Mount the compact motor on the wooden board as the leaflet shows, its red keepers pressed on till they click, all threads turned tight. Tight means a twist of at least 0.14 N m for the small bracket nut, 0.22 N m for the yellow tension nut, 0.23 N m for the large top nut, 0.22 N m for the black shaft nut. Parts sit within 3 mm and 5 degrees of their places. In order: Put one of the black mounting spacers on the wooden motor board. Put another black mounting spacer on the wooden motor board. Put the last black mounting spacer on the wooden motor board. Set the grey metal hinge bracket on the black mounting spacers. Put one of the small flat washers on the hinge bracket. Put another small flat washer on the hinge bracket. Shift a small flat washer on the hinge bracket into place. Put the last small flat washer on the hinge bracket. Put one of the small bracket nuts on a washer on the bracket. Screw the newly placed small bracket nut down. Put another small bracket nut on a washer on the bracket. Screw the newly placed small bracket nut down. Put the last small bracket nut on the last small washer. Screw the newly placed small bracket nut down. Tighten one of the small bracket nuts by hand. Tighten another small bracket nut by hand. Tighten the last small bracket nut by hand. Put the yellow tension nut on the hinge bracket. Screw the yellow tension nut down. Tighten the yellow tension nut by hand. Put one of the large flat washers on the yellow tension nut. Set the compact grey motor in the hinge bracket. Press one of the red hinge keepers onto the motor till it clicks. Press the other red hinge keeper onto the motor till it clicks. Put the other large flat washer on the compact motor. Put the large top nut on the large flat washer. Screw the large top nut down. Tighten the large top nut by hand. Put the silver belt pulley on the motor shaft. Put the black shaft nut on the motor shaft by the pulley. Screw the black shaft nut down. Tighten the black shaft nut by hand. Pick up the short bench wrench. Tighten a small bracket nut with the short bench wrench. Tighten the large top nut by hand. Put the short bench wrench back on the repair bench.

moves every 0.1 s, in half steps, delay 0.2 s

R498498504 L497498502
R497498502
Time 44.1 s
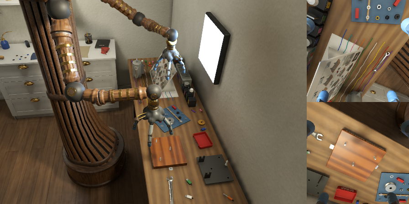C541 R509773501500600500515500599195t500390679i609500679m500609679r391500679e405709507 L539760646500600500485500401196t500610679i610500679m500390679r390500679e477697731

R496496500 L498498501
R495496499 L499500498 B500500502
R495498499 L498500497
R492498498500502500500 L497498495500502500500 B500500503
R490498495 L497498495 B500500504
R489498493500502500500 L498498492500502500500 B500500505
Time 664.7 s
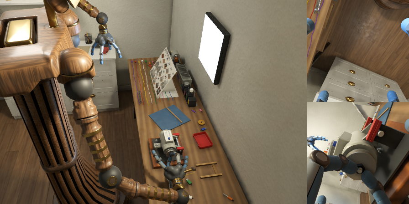C541 R538816489484500599460592494011t500485666i616500677m506516665r381500676e459765416 L419744669500600500484500401196t500610679i610500679m500390679r390500679e336611662

Rt500497500m500504500
Rt500492499i511500494m498507499r490500494
Ri517500491m496505499r485500491
Rt500497499i519500489m496503499r484500490
Rt500501499i516500489m497500499r485500489
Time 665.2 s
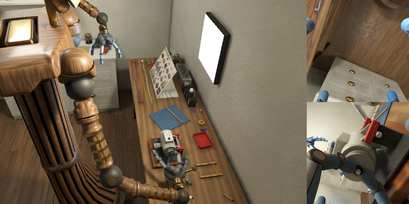C541 R539816490484500599460591494024t500478664i621500675m505521664r375500673e459765416 L419744669500600500484500401196t500610679i610500679m500390679r390500679e336611662

Ri512500491r488500491
Ri510500492m499499499r492500493
hold
R499498498m499500500r498500498
hold
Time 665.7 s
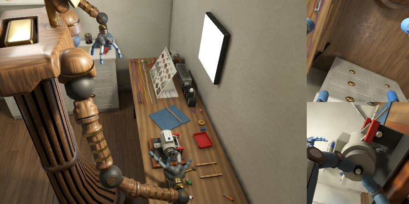C541 R539816490484500599460591494025t500478663i644500659m501522663r356500659e459765416 L419744669500600500484500401196t500610679i610500679m500390679r390500679e336611662

Ri501500499r499500499
hold
R499500498502500496500
R499500498504500491500
R497498499502500485500
R497498499503500477500i502500498
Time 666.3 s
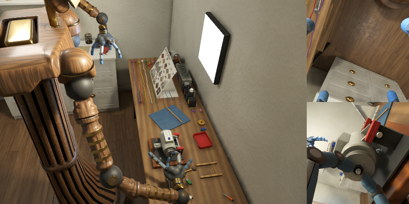C541 R539816490485499599463593495025t500478663i645500659m500522663r354500657e460765417 L419744669500600500484500401196t500610679i610500679m500390679r390500679e336611662

R497500499504500472500e502500503
R498500501505500469500
R500498500504500472500
R497498499504500476500
R497500499503500482500
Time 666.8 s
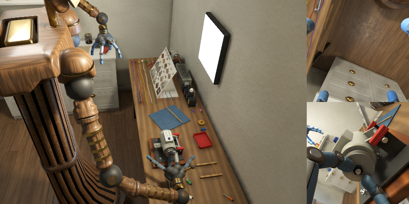C541 R539816490485500599487599498025t500478663i644500659m500522663r354500657e459766418 L419744669500600500484500401196t500610679i610500679m500390679r390500679e336611662

R499500498502500487500
hold
R499498498501500497500
Rt500503500i502500498m500498500
Rt500506500m500495500
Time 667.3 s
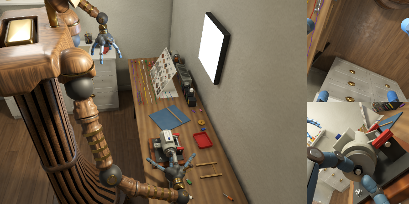C541 R539816490484500599497600500025t500478663i644500659m500522663r354500657e459766418 L419744669500600500484500401196t500610679i610500679m500390679r390500679e336611662

R497500499m500495500
Rt500506500m500495500
Rt500506500m500495500
Rt500506500m500495500
Rt500500499m500495500
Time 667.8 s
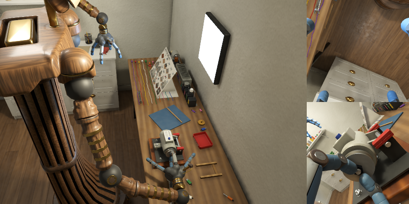C541 R539816490484500599498600500011t500485664i643500660m500516663r354500657e459766418 L419744669500600500484500401196t500610679i610500679m500390679r390500679e336611662

Rt500505496i502500498m500494496r500500501
Ri501500499m500494494r503500503
Rt500508495i500499500m500493494r505500504
Rm500492494r506500505
Rt500508495i499500500m500491493r505500504
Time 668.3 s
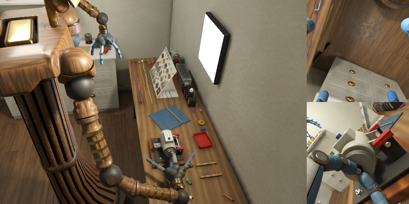C541 R539816490484500599498600500010t500486664i642500661m500515664r356500659e459766418 L419744669500600500484500401196t500610679i610500679m500390679r390500679e336611662

Rm500490493r504500503
Rt500509494i500501500m500489492
Rm500488491r503500502
hold
Rt500510493i502500498m500486490r502500502
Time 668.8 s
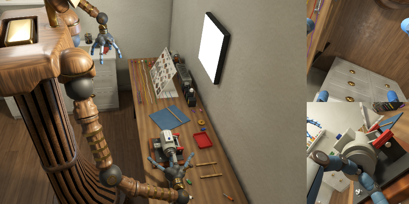C541 R539816490484499599498600500010t500486664i638500665m500515664r363500665e459766418 L419744669500600500484500401196t500610679i610500679m500390679r390500679e336611662

hold
Rt500511492m500485488r502500501
hold
Rt500512491i503500497m500483487r502500501
hold
Rt500513491i504500497m500482486r501500501
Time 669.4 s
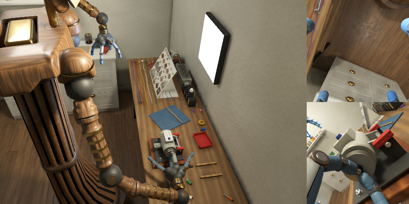C541 R539816490484499599498600500010t500486664i635500667m500515664r366500667e459766418 L419744669500600500484500401196t500610679i610500679m500390679r390500679e336611662

Rt500513490i504500497m500481485r501500501
hold
Rt500514489m500479483r502500501
R498500501500500500500
Rt500515488m500478481r502500501
hold
Rt500516487i501500499m500477480r501500501
hold
Rt500517487m500475479r502500501
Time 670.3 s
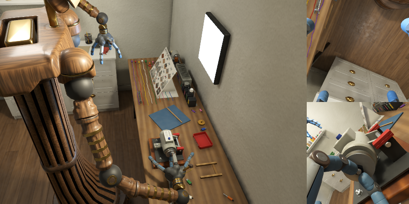C541 R539816490484499599497600500009t500486664i635500667m500515664r370500669e459766418 L419744669500600500484500401196t500610679i610500679m500390679r390500679e336611662

Rt500517486i502500498m500475478r502500501
Rt500518486m500474477r502500501
hold
R498500501498500508500t500518485i504500497m500473475r502500501
R498500501498500515500t500519484m500472474
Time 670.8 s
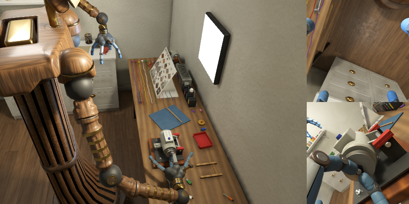C541 R539816490484499599497600500009t500486664i630500670m500515664r372500670e459766418 L419744669500600500484500401196t500610679i610500679m500390679r390500679e336611662

R498500501498500520500
R499502503496500521500t500520483i504500497m499471472r502500501e506494491
R499502503495500522500
R501502502496500524500t500521482m497469471r502500502
R501502502496500524500t500522481i503500498m496469469r502500502
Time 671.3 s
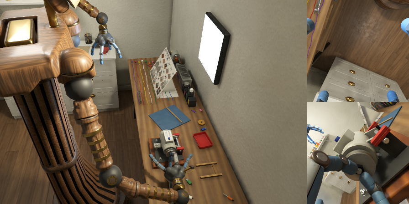C541 R538816490485499599481598498010t500486665i630500670m503516664r374500672e459765417 L419744669500600500484500401196t500610679i610500679m500390679r390500679e336611662

R502502503496500524500
R502502503496500524500t500523479m494467467r502500501
R502502503495500522500
R502504503496500516500i499500500m492466465r502500501
Rt500524478m491465464
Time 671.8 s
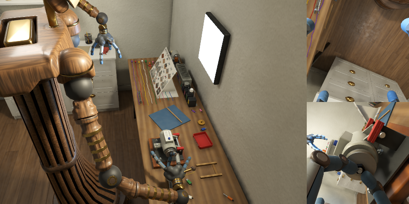C541 R538816490485499599462592495011t500486665i633500668m506516665r377500674e459765416 L418744669500600500484500401196t500610679i610500679m500390679r390500679e336611662

hold
Rt501525477i495500503m491464463r502500501
Rt501521482m494468470
Rt500509494i499500501m496486491r501500500
Rt500499500i503500498m500501500r499500499
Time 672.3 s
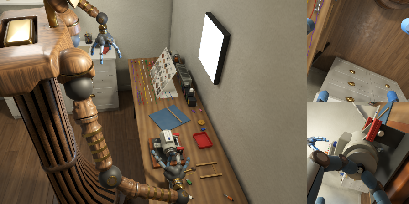C541 R538816489485499599460591495011t500486665i628500671m506516665r379500675e459765416 L418744669500600500484500401196t500610679i610500679m500390679r390500679e336611662

hold
Rt500498499m501503500
Rt500498499m501504500
Rt500494500i502500499m500505500r497500499
Rt500492499i508500494m497505499r488500493
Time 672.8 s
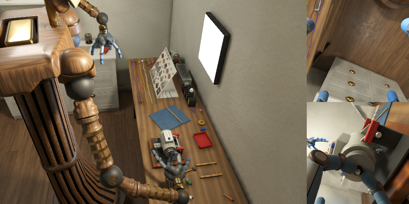C541 R539817490485499599459591494016t500483665i631500669m506518664r378500674e460765416 L419744669500600500484500401196t500610679i610500679m500390679r390500679e336611662

Rt500494498i511500492m496503499r485500491
R499498498t500499498i510500492m496502499r484500489
Ri507500494r488500491
Rt500502500i503500497m498500500r492500493
Ri505500496r495500496
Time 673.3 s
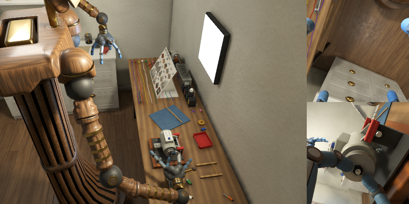C541 R539816490485499599459591494026t500477663i642500662m501523663r359500662e459765416 L419744669500600500484500401196t500610679i610500679m500390679r390500679e336611662

hold
hold
R500498488 L510510494500502500500t500498500i498500500m500502500r502500500e501528521
R503498477 L525522487500506500500t500492500i492500500m500508500r508500500e505554539
R504500472 L541538480500510500500t500488500i488500500m500512500r512500500e532558553
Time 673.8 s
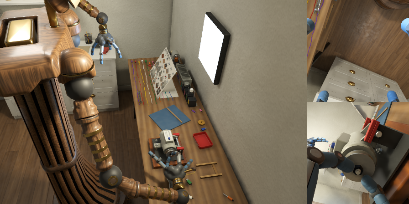C541 R539816489485499599459591494025t500478663i646500658m500523663r354500658e460764416 L419745669500600499484499401196t500609679i609500679m500391679r391500679e335613663

R503500470 L554550474500512500500t500489500i489500500m500511500r511500500
R503500470 L566560470500514500500t500492500i489500500m500511500r511500500
R502500476 L573564465502516499500t500495500i489500500m500511500r511500500
R501500486 L573566465502518499500t500495500i489500500m500511500r511500500
R499498494 L573564465502518499500t500494500i489500500m500511500r511500500e598566550
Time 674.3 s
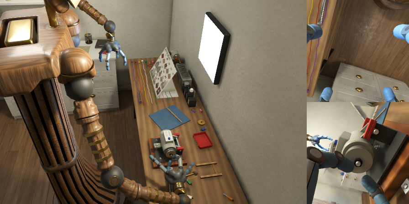C541 R540816482485500599459591494025t500478663i646500657m500523663r354500658e462763414 L436760662500600499472499404165t500594679i591500679m500409679r409500679e351630680

L573564465502516499500t500493500i489500500m500511500r511500500e605566542
L572566464500516500500t500492500i489500500m500511500r511500500e601570535
L573566465499518498500t500491500i488500500m500512500r512500500e597572525
L573566465501518497500t500491500i488500500m500512500r512500500e599570517
L571566466502518499500t500491500i488500500m500512500r512500500
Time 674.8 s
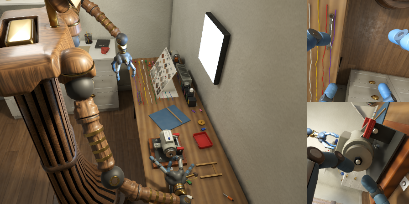C541 R540816482485500599459591494025t500478663i646500657m500523663r354500658e462762414 L456779653499600499456499410137t500582679i574500679m500426679r426500679e379649690

L569564467502516499500t500491500i488500500m500512500r512500500
L559562474501514497500t500491500i488500500m500512500r512500500
L547558481501512497500t500489500i488500500m500512500r512500500e561552496
L538558489t500488500i487500500m500513500r513500500
L534558494t500488500i487500500m500513500r513500500
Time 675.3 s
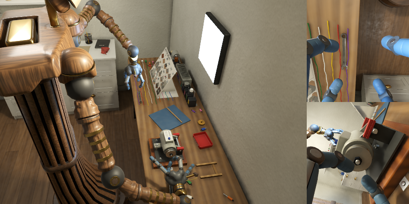C541 R540817482485500599459591494025t500478663i646500657m500523663r354500658e462762414 L474797645500600500444500417103t500567679i556500679m500444679r444500679e401667691

L529560498t500487500i487500500m500513500r513500500
L524562502t500487500i494500500m500506500r506500500e536548490
L523564503t500487500i494500500m500506500r506500500
L523560503t500488500
L515548502t500490496i482500494m500518494r518500494
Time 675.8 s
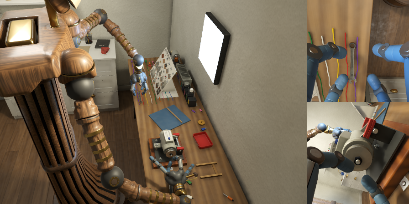C541 R540816481485500599459591494025t500478663i646500657m500523663r354500658e461763414 L483814645500600500443500418068t500546679i541500679m500459679r459500679e412681689

L511534503t500498500i498500500m500502500r502500500
L505516501t500499501
Li507500502m500493502r493500502
Lt500499500
hold
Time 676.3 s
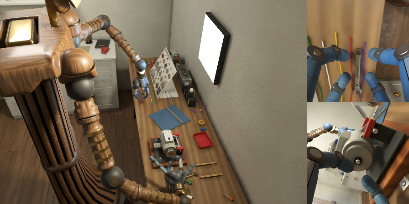C541 R540816481485499599459591494025t500478663i646500657m500523663r354500658e461763414 L486822646500600500443500418055t500538679i536500679m500464679r464500679e414688687

hold
hold
L497500502
L498500504
L498500504
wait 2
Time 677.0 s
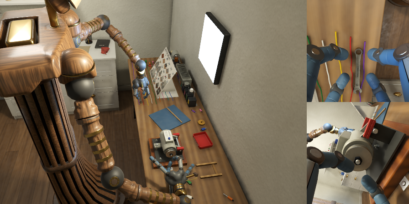C541 R540816481485499599459591494025t500478663i646500657m500523663r354500658e461763414 L485822646500600500443500418056t500538679i537500679m500463679r463500679e414688687

L497512499500502500500t500499500i499500500m500501500r501500500
L497528499t500493500i494500500m500506500r506500500
L496540500500502500500t500494500i496500500m500504500r504500500e498542492
L496544500500502500500t500496499i494500498m500506498r506500498e485558490
L496538500500502500500t500498500i498500500m500502500r502500500
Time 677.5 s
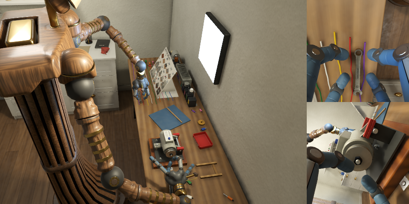C541 R540816481485499599459591494025t500478663i646500657m500523663r354500658e462763414 L485827646500600500443500418049t500534679i535500679m500465679r465500679e413693686

L496528500t500496500i496500500m500504500r504500500
L497522499i497500501m500503501r503500501
L499520498t500497500i496500500m500504500r504500500
L499518498t500496499i495500498m500505498r505500498
L497516499t500499500i498500500m500502500r501500500
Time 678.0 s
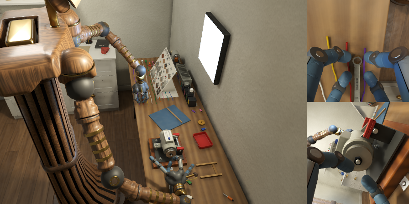C541 R540816481485499599459591494025t500478663i646500657m500523663r354500658e462762414 L485836647500600500442500419038t500528679i529500679m500471679r471500679e412701685

L497510499t500497499i495500498m500505498r505500498
Lt500501501i501500501m500499501r499500501
Lr499500501
Lt500497501i498500502m500502502r502500502
Li497500501m500503501
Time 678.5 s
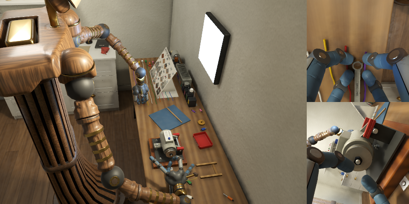C541 R540816481485499599459591494025t500478663i646500657m500523663r354500658e462762414 L485839646500600500442500419031t500525678i526500678m500474678r474500678e412703684

Lt500495500i495500500m500505500r505500500
Lt500495500i494500500m500506500r506500500
Lt500495500i495500500m500505500r506500500
Lt500495500i495500500m500505500r506500500
Lt500500499i494500500m500501500r506500500
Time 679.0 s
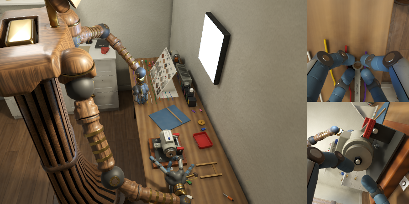C541 R540816481485499599459591494025t500478663i646500657m500523663r354500658e462762414 L485838646500600500442500419020t500519679i520500679m500480679r480500679e412703684

Lt500497498i496500498m500504498r504500498
Lt500494497i492500495m500509495r508500495
hold
hold
Lm499506497
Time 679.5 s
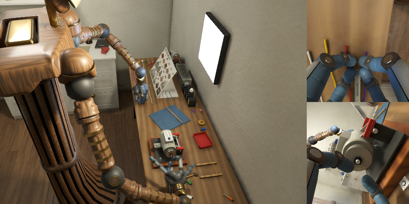C541 R540816481485499599459591494025t500478663i646500657m500523663r354500658e462762414 L485838646500600500442500419014t500516678i517500678m500483678r483500678e412703684

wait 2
L497500502
L497496502
L498494501
L497492499500502500500i495500498
L495494499500508500500
L489496497500514500500t500496498i497499499e488508500
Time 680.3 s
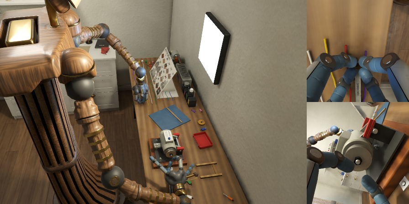C541 R540816481485499599459591494025t500478663i646500657m500523663r354500658e462762414 L485838646500600500442500419014t500516678i516500677m500483678r484500678e412702684

L485498498500518500500e477518500
L483498499500520500500e484510500
L483498499500524500500e497496502
L480498498500526500500
L478498499500528500500t500499499i495500497m500506497e488500503
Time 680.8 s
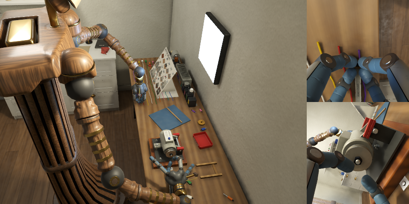C541 R540816481485499599459591494025t500478663i646500657m500523663r354500658e462762414 L482837646500600500430499429012t500514677i515500678m500483678r484500678e408703685

L477498500500530500500e475512501
L476498503502532499500i496500498
L475498506502532499500t500499500m500506497r507499497
L475498506500534500500t500498499i495500498m500508496r508499496e486496504
L475498508500536500500t500497499i494499497m500509496r509499495e471510502
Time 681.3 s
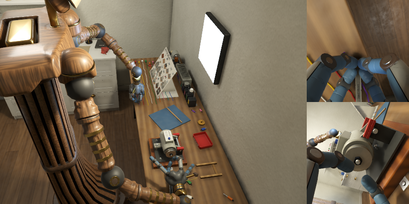C541 R540816481485499599459591494025t500478663i646500657m500523663r354500658e462762414 L476837647500600500412500452010t500513676i514500677m500484678r484501678e403702686

L476500510500534500500i493499496m499510495r510499495e465516500
L475498513500534500500t500497498i491499495m499511494r511499494e469512500
L477498512500536500500t500496498r512498493e480500502
L478498513500536500500t500496497i489499494m500512493r513498492e480498502
L481500514501534502500t500495497i488499493m500513492r514498491e477506500
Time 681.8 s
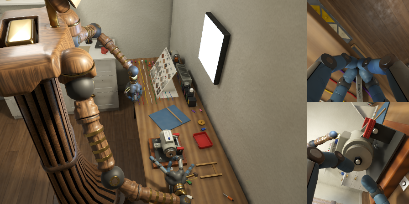C541 R540816481485499599459591494025t500478663i646500657m500523663r354500658e462762414 L469837649500600500401500484007t500511676i514501677m500485678r485502678e394704687

L481500514503532501500t500494496i487499492m500514491r515498490e484502500
L482500516502532499500m499515491e485496502
L484500517500532500500e478506499
L484502517500528500500e483506499
L486502516500526500500e483504499
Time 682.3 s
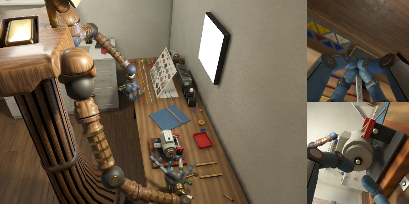C541 R540816481485499599459591494025t500478663i646500657m500523663r354500658e462762414 L465837653500600500401500513006t500511676i514500677m501485677r485502678e390704687

L490500515500524500500e482510497
L491500512500522500500e487506498
L493500511502520499500e499494503
L495498510502516499500
L496498505
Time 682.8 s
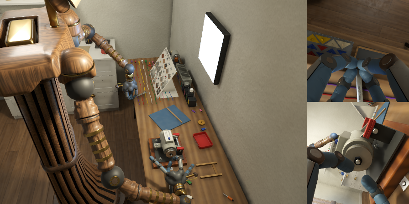C541 R540816482485499599459591494025t500478663i646500657m500523663r354500658e462762414 L462838658499600500408499539006t500511676i514500677m501485677r485502678e384704687

L497498502500502500500
hold
hold
hold
L499496498m499514491r515498491
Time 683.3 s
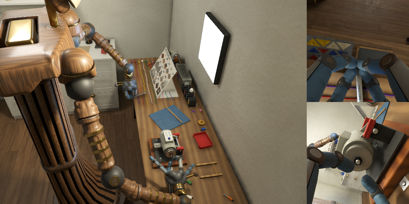C541 R540816482485499599459591494025t500478663i646500657m500523663r354500658e462763414 L461838659499600500410499544006t500511676i514500677m501485677r485502678e384703688

L499494498t500499498i493500495m499508494r509498494
L499494498t500508502i504500500m499497499r497498499
L497494499t500515503i512500502m499489501r489498501
L497494499t500515504i514499503m499488502r488498502
Lm500489502r490499502
Lt500502501i505500501m500496501r496500501
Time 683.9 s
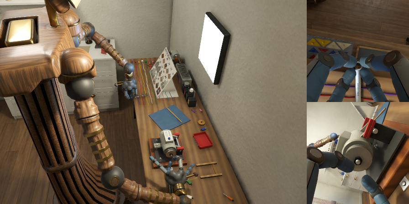C541 R540816482485499599459591494025t500478663i646500657m500523663r354500658e462763414 L461837659499600500410499544028t500525678i523500678m500477678r477500678e384703688

Li501500500
hold
Lr501500500
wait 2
L497506499500502500500t500497499i497500499m500503499r503500499
L494514501t500489494i486500493m500514493r514500493
L496516500t500497499i497500499m500503499r504500499e494518494
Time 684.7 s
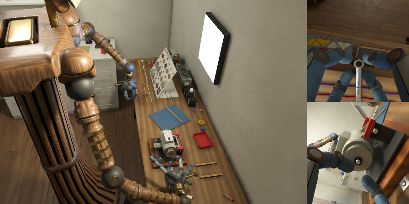C541 R540816481485499599459591494025t500478663i646500657m500523663r354500658e462763414 L461838659499600500410499545033t500526679i527500678m500473679r474500679e384703688

L498512501t500492496i488500494m500512494r512500494e490524492
L497508499t500488494i483500491m500517490r518500490
Lt500505503i506500504m500494504r493500504
Lt500511506i512499507m499489506r489498506
Lt500508506m499492506r493498505
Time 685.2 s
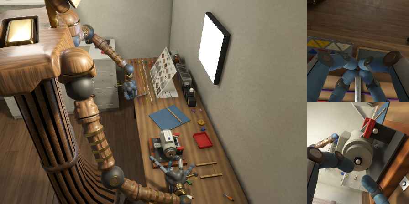C541 R540816481485499599459591494025t500478663i646500657m500523663r354500658e462762414 L461841659499600500411499545010t500514674i515501673m501484674r484502675e383707686

Lt500497501i505500502m500501502r502499501
Lt500494500m500506500r506500500
Lt500494499m500507499r506500499
Lt500498499i498500499m500503498r502500499
Lt500489493i482500491m499519489r517500490
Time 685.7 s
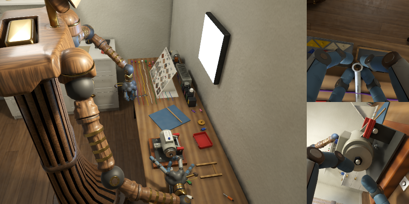C541 R540816482485499599459591494025t500478663i646500657m500523663r354500658e462762414 L461841659499600500411499545021t500519680i525500679m501478680r480500680e383707686

Lt500478486i468500481m499533478r531500479
Lt500472481i463500474m498542469r538499471
Li469500477m496539470r536497472
Lt500475483i470500478r536496472
Lt500476483
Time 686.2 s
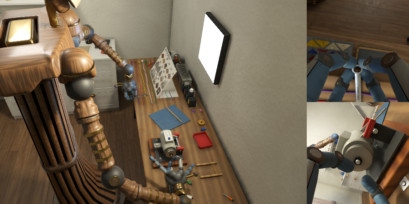C541 R540816482485499599459591494025t500478663i646500657m500523663r354500658e462762414 L461841659500600500411499545014t500515677i516500675m502482678r483502677e383707686

hold
hold
hold
L499488498m495539470
L499476498
L498472501m494539470r536495472
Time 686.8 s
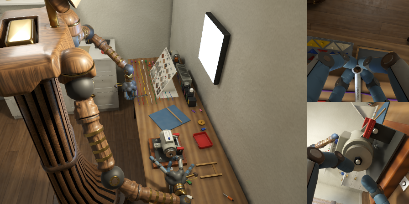C541 R540816482485499599459591494025t500478663i646500657m500523663r354500658e462762414 L461841659500600500411499545014t500515677i516500675m502482678r483502677e383707686

L498476501
L499484498
Lt500477484i472500480m493539470r537496472
hold
hold
